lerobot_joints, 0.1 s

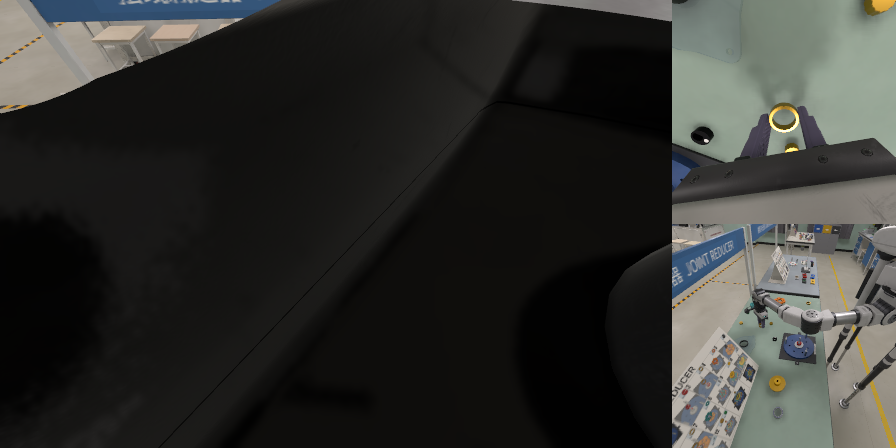R joints 22 86 91 65 94 86 94, 616 -526 837, 1 -1 -100, -2 -100 1, 38. Torso joints 628. Base. Head -49 54. Camera 217 -56 1410, 38 -44 -81, -76 -65 0
{"j1.pos": 21.7, "j2.pos": 85.5, "j3.pos": 91.1, "j4.pos": 65.2, "j5.pos": 94.0, "j6.pos": 86.5, "j7.pos": 93.8, "grip.pos": 35, "t1.pos": 628.3, "forward.pos": 0.0, "left.pos": 0.0, "turn_left.pos": 0.0, "pan.pos": -49.4, "tilt.pos": 54.2}

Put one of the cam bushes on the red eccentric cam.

{"j1.pos": 13.6, "j2.pos": 84.8, "j3.pos": 89.6, "j4.pos": 78.9, "j5.pos": 95.4, "j6.pos": 88.8, "j7.pos": 88.4, "grip.pos": 0, "t1.pos": 633.5, "forward.pos": 0.0, "left.pos": 0.0, "turn_left.pos": 0.0, "pan.pos": -49.4, "tilt.pos": 54.2}
